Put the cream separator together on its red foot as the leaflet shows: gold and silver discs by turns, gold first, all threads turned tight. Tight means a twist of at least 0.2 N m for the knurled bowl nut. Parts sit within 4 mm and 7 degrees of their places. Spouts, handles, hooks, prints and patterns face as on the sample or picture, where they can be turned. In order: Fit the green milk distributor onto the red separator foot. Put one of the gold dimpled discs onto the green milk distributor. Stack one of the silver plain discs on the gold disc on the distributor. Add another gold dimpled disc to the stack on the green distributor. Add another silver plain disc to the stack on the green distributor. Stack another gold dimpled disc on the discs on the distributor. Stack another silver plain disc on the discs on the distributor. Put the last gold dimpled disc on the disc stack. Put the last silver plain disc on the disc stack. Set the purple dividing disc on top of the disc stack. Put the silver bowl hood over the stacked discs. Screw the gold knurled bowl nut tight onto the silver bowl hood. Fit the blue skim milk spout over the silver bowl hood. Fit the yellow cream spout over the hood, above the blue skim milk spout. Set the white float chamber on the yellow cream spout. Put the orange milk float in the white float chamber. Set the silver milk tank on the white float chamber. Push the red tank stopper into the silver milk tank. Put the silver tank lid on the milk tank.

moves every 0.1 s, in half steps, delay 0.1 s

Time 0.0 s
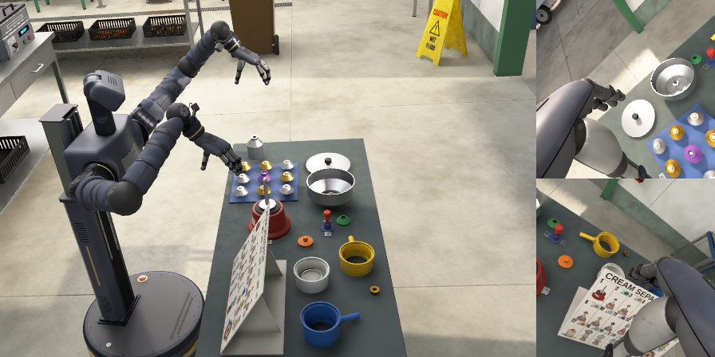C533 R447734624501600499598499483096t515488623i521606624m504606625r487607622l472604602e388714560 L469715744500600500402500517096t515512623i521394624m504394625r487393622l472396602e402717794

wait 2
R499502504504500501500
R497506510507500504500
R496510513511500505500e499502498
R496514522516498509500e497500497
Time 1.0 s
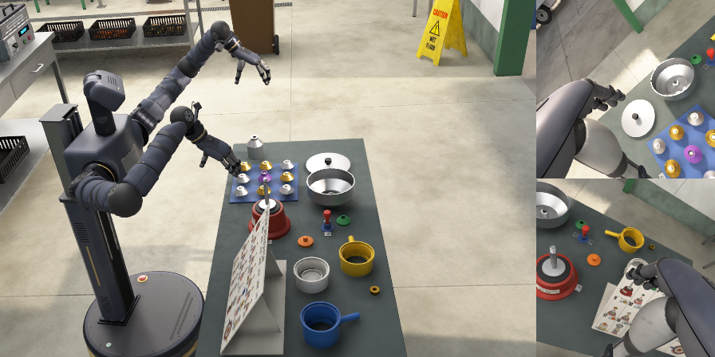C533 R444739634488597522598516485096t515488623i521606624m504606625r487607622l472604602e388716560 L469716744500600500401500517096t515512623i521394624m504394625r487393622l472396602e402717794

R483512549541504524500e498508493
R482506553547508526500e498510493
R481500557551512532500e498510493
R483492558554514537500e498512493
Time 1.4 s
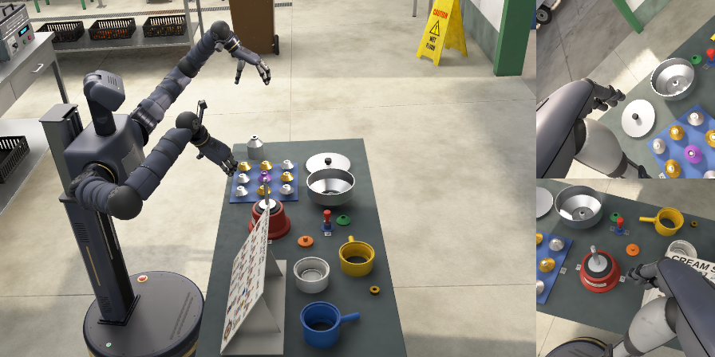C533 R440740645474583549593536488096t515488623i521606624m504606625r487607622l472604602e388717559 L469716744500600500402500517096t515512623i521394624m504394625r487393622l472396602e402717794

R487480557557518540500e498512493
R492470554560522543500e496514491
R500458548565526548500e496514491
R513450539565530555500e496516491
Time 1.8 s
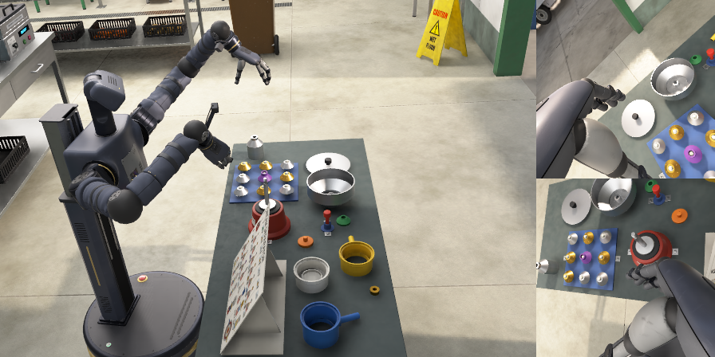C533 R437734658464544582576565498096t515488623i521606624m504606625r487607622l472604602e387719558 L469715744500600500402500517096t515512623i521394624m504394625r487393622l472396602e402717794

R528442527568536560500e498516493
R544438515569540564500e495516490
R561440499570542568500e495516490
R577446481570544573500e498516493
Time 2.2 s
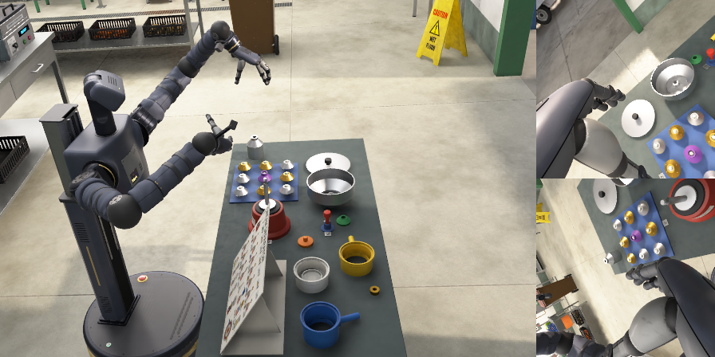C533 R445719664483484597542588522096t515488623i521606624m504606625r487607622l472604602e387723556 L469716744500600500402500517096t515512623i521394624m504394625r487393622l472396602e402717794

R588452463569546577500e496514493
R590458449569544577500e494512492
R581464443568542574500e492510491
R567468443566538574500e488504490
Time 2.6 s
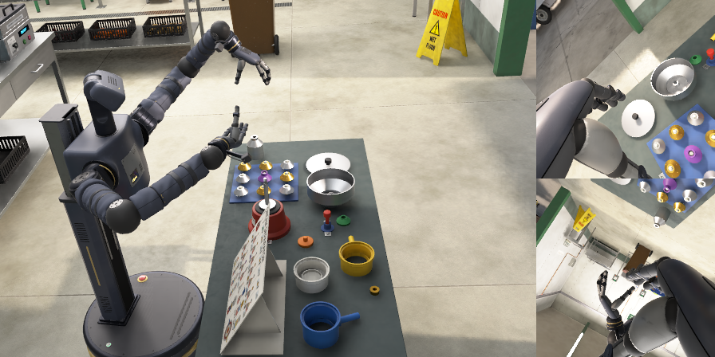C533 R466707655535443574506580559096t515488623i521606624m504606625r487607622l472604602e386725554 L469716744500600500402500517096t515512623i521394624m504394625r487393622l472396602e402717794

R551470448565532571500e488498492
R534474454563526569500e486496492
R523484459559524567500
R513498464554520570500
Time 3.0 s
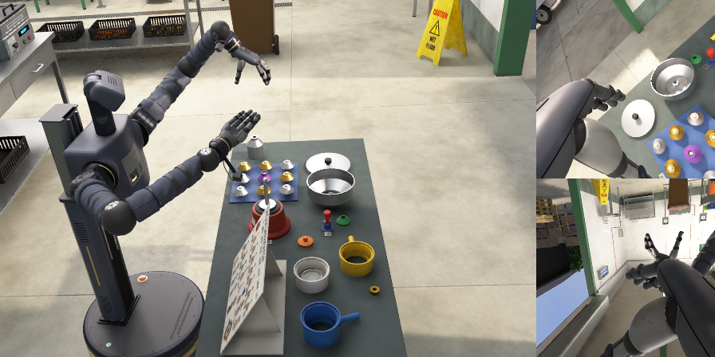C533 R478702643579448533490542590096t515488623i521606624m504606625r487607622l472604602e383725553 L469716744500600500402500517096t515512623i521394624m504394625r487393622l472396602e402717794

R507514469552518572500
R499530475550516571500e486498492
R489542482546516572500e488502492
R479552486543514575500e486500492
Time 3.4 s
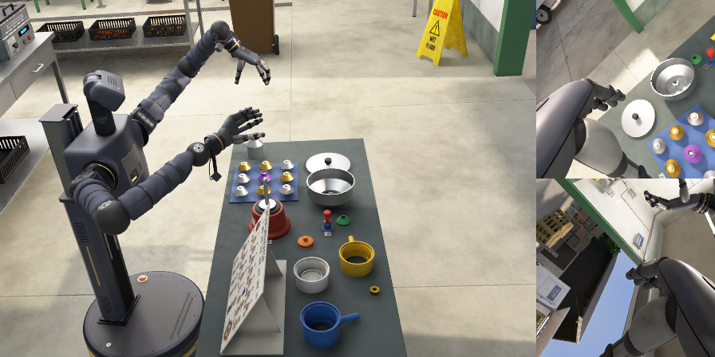C533 R479707635599489508492500600096t515488623i521606624m504606625r487607622l472604602e380723551 L469715744500600500402500517096t515512623i521394624m504394625r487393622l472396602e402717794

R472556481540516576500e485496494
R468560466538522578500e478496489
R471558442534530577500e476498489
R477550416531538572500e471502485
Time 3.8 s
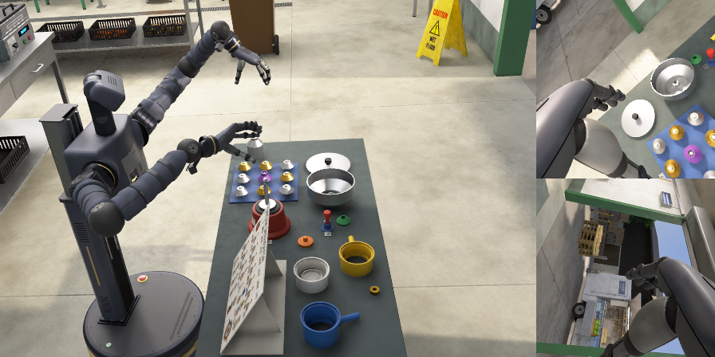C533 R473722629590544498515472595096t515488623i521606624m504606625r487607622l472604602e376723549 L469716744500600500402500517096t515512623i521394624m504394625r487393622l472396602e402717794

R479542400527542564500e472510483
R477534393525544555500
R475528395523542550500
R468524403520540545500
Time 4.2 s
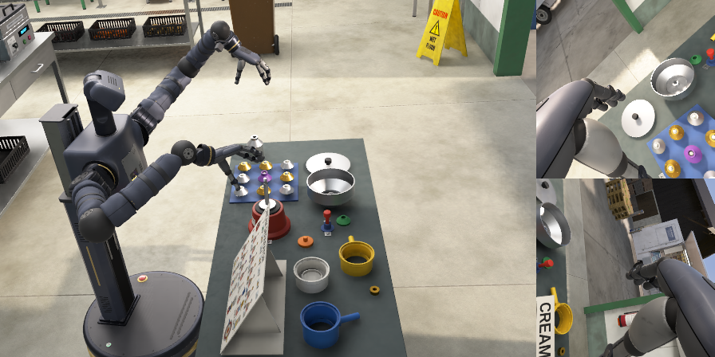C533 R467733604555583488560471574096t515488623i521606624m504606625r487607622l472604602e368725545 L469716744500600500402500517096t515512623i521394624m504394625r487393622l472396602e402717794

R463520414519538543500
R460518424518534539500e480512490
R459516434516528536500
R460514444516526532500
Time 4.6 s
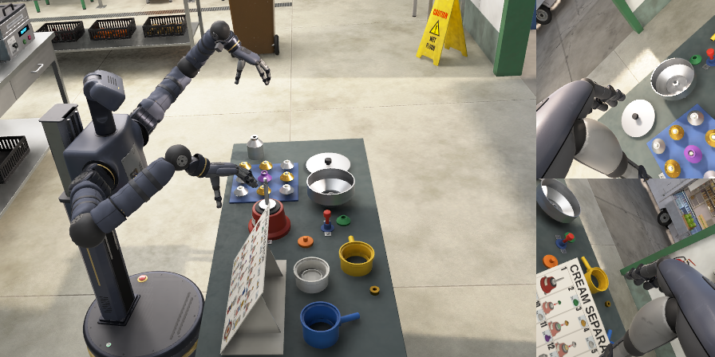C533 R457738587525596490583484553096t515488623i521606624m504606625r487607622l472604602e363728542 L469715744500600500402500517096t515512623i521394624m504394625r487393622l472396602e402717794

R462510453513522527500
R465506463510518524500
R469504470509516519500
R476504476508512517500
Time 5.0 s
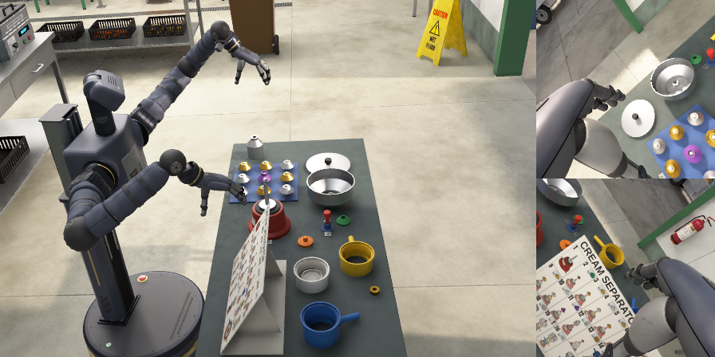C533 R450739580508600496591494540096t515488623i521606624m504606625r487607622l472604602e360728541 L469716744500600500402500517096t515512623i521394624m504394625r487393622l472396602e402717794

R482504482507508512500
R487502488504506507500
hold
hold
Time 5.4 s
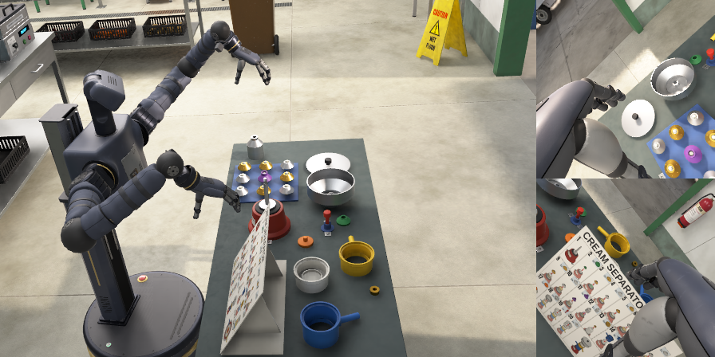C533 R446740576500600500594499534096t515488623i521606624m504606625r487607622l472604602e358729541 L469716744500600500402500517096t515512623i521394624m504394625r487393622l472396602e402717794

hold
R500496500 L500496500
R500486500e504490501 L500484500e500486500
R500468500e504472501 L498468499e500468500
R500456500e504458501 L498456499e500456500
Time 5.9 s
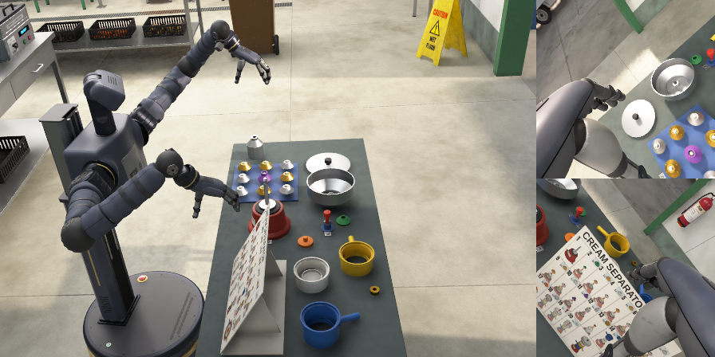C533 R446739576500600500594500534096t515488623i521606624m504606625r487607622l472604602e358728541 L469714744500600500402500517096t515512623i521394624m504394625r487393622l472396602e402716794

R498448499500500500500e502454501 L500450500e501454498
R498450499e504454501 L500450500e503454497
R500460500e500458500 L500460500e499460502
R500476500e496468499 L500476500e496470505
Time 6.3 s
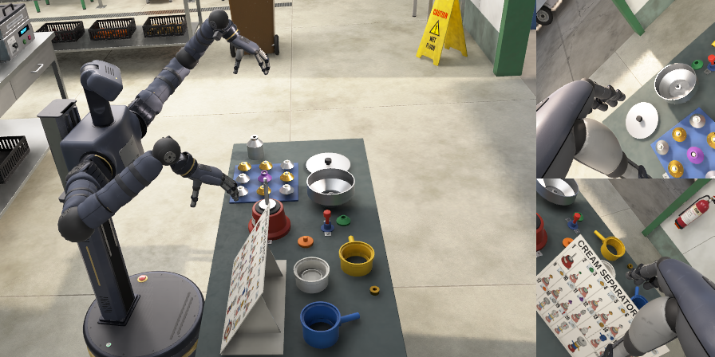C533 R446727576500600500594500534096t515488623i521606624m504606625r487607622l472604602e359716541 L469703744500600500401500517096t515512623i521394624m504394625r487393622l472396602e402704794

hold
R500500500
hold
hold
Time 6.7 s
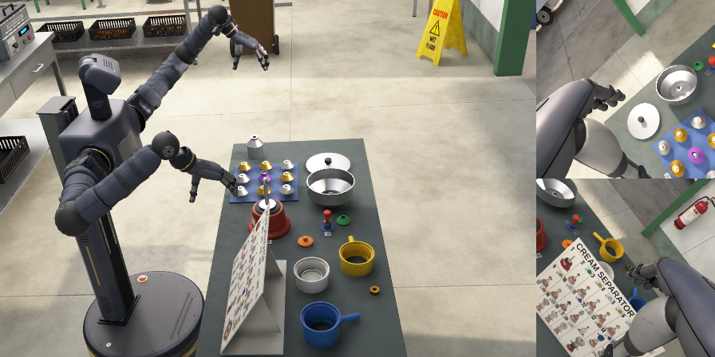C533 R446726576500600500594500534096t515488623i521606624m504606625r487607622l472604602e358715541 L469701744500600500402500517096t515512623i521394624m504394625r487393622l472396602e402702794

hold
B500500498
B500500489
B500500476
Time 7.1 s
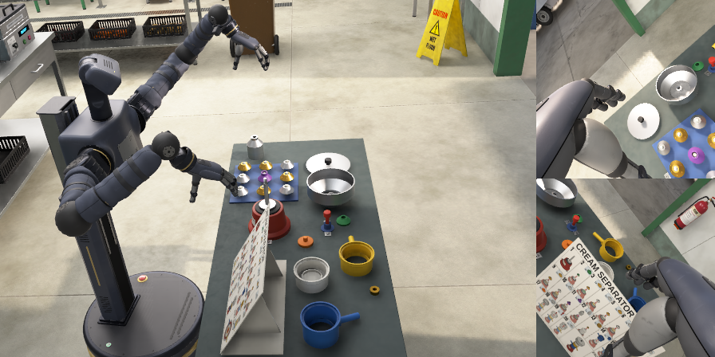C533 R446725576500600500594500534096t515488623i521606624m504606625r487607622l472604602e358715541 L469701744500600500402500517096t515512623i521394624m504394625r487393622l472396602e402702794

R499500498 L501500496 B500500462
B500500450
R497500495 B500500440
L498498498 B500500433
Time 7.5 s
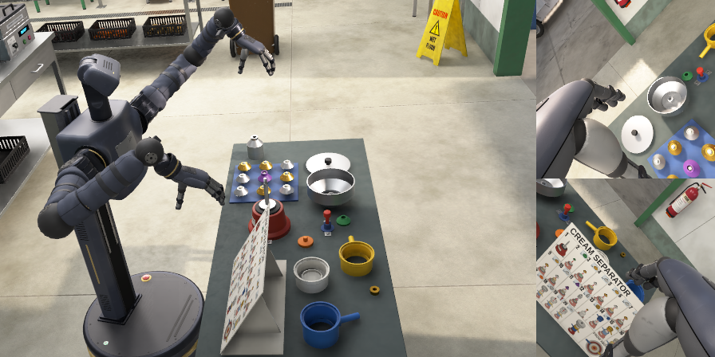C533 R432725563500600500598500522096t515488623i521606624m504606625r487607622l472604602e337715538 L477701726500600500404500530096t515512623i521394624m504394625r487393622l472396602e419702782

B500500428
R498500500 L500500498 B500500425
L500500498 B500500424
B500500425
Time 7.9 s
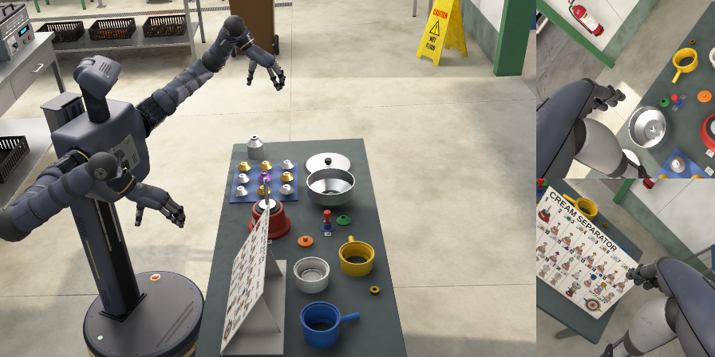C533 R408725546500600500600500503096t515488623i521606624m504606625r487607622l472604602e314715539 L483701698500600500412500547096t515512623i521394624m504394625r487393622l472396602e435702767

B500500430
B500500437
B500500446
L501500504 B500500456
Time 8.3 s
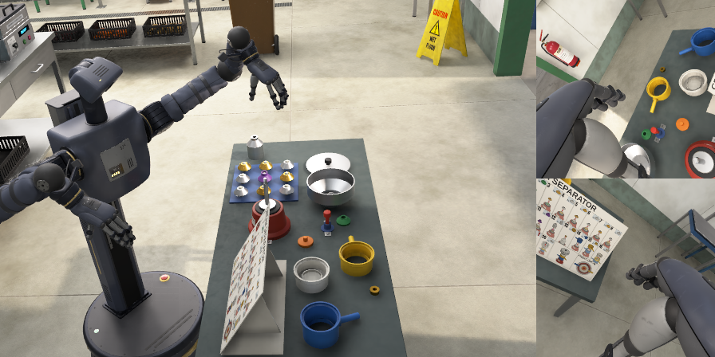C533 R379726532500600500598500482096t515488623i521606624m504606625r487607622l472604602e285715546 L484701665500600500423500564096t515512623i521394624m504394625r487393622l472396602e451702743

R502498501 B500500469
L501500504 B500500482
R503498503 B502500494
R505500502 L502500506 B508500500
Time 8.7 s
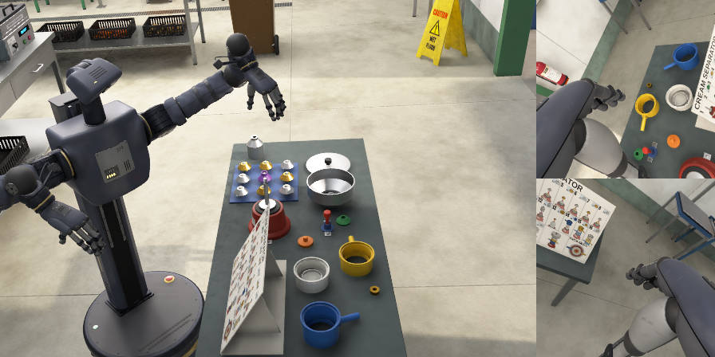C533 R364725528500600500596500472096t515488623i521606624m504606625r487607622l472604602e272715551 L481701650500600500430500572096t515512623i521394624m504394625r487393622l472396602e457702731

R504500501 B518500501
B529500501
B539500500
B547500500
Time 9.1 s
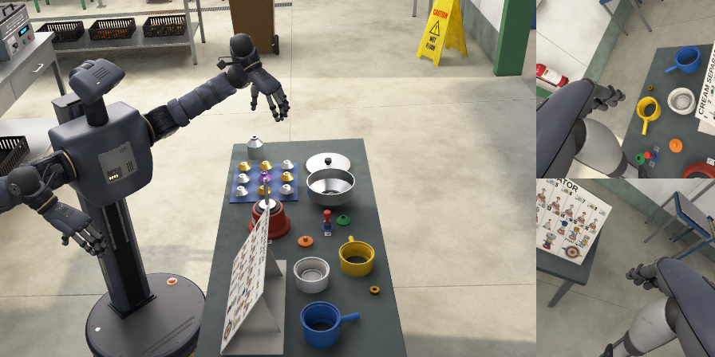C533 R369725524500600499596499472096t515488623i521606624m504606625r487607622l472604602e277715546 L486700647500600500430501572096t515512623i521394624m504394625r487393622l472396602e462702726

B555500500
B561500500
B565500500
B567500500
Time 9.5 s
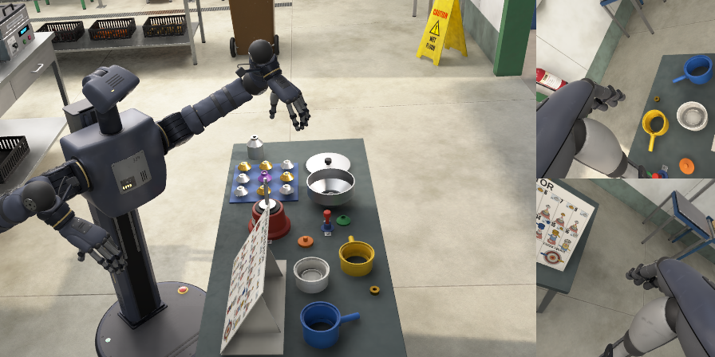C533 R385725507500600500596500472096t515488623i521606624m504606625r487607622l472604602e293715530 L502701630500600500430500572096t515512623i521394624m504394625r487393622l472396602e478702709

B568500500
B567500500
B564500500
B559500499
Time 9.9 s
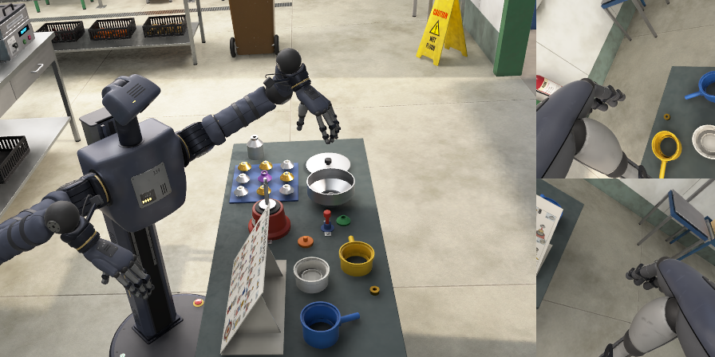C533 R405725486500600500596500472096t515488623i521606624m504606625r487607622l472604602e314715509 L523701608500600500430500572096t515512623i521394624m504394625r487393622l472396602e498702689

B552500499
B545500500
B536500500
B526500500
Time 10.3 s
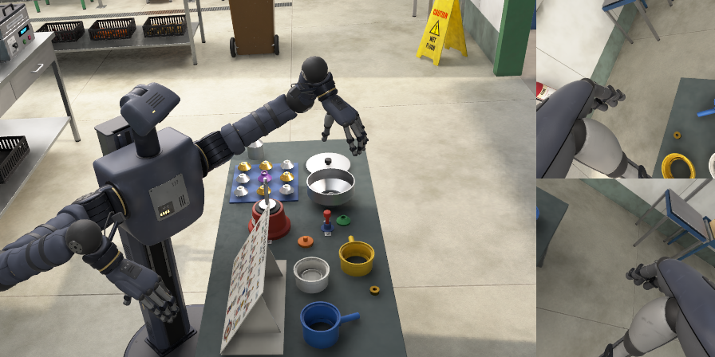C533 R421726469500600500596500472096t515488623i521606624m504606625r487607622l472604602e329715492 L539701591500600500431500572096t515512623i521394624m504394625r487393622l472396602e514702672

B515500500
B506500503
B501500514
B499500531
